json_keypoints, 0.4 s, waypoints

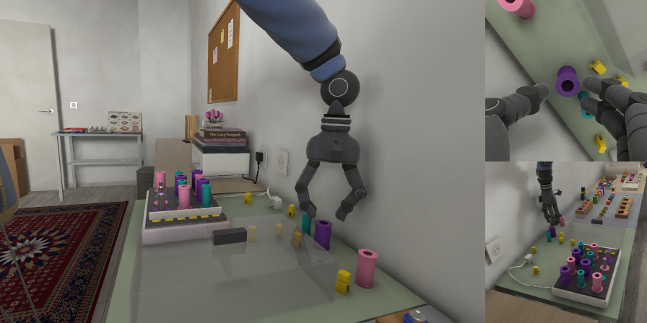R 918 -290 94, -1 0 -100, -81 58 1, 40, tips 0 -32 176, 15 30 178, -15 30 178. Base. Camera 556 -750 301, 32 93 -18, 95 -32 4
{"arm": {"points": [919.3, -290.2, 213.6, 942.7, -307.0, 93.4, 894.0, -272.3, 93.9], "thumb": [0.0, -31.9, 176.4], "index": [15.2, 30.3, 178.1], "middle": [-15.2, 30.3, 177.8]}, "base": [0.0, 0.0, 0.000]}

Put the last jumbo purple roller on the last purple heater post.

{"arm": {"points": [918.0, -289.9, 182.1, 942.2, -307.9, 62.2, 893.7, -272.7, 62.1], "thumb": [0.0, -31.4, 176.3], "index": [15.2, 30.2, 178.1], "middle": [-15.2, 30.4, 177.8]}, "base": [-0.2, 0.1, 0.000]}
